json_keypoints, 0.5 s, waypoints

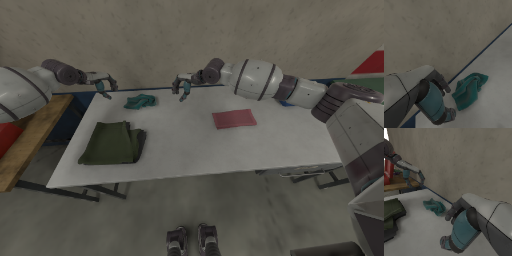R 739 11 1001, -10 43 -90, 87 47 13, 45, tips 21 25 153, 30 90 155, 6 90 154. L 813 406 991, 11 -3 -99, -95 28 -11, 45, tips 21 -25 153, 30 -90 154, 6 -91 154. Base. Head -6 54. Camera 156 -7 1486, 58 -6 -81, -10 -100 0
{"right": {"points": [750.2, -39.9, 1108.3, 710.4, -3.8, 996.3, 766.8, 26.7, 1004.7], "thumb": [21.2, 25.4, 153.1], "index": [30.1, 90.5, 154.8], "middle": [5.5, 90.4, 154.5]}, "left": {"points": [799.6, 409.7, 1110.1, 781.9, 414.9, 987.2, 843.5, 396.7, 994.6], "thumb": [21.1, -25.5, 153.3], "index": [29.9, -90.5, 154.3], "middle": [5.8, -90.6, 154.3]}, "base": [0.0, 0.0, 0.000], "head": [-0.100, 0.951]}

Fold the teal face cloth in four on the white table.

{"right": {"points": [750.1, -39.7, 1108.4, 710.2, -3.7, 996.3, 766.9, 26.9, 1004.8], "thumb": [21.4, 25.6, 153.2], "middle": [5.6, 89.6, 154.4]}, "left": {"points": [811.8, 425.8, 1074.6, 803.0, 430.0, 952.2, 848.9, 405.6, 959.3], "thumb": [21.8, -32.4, 152.8], "index": [29.9, -85.9, 154.3], "middle": [5.8, -86.6, 154.3]}, "head": [-0.097, 0.949]}
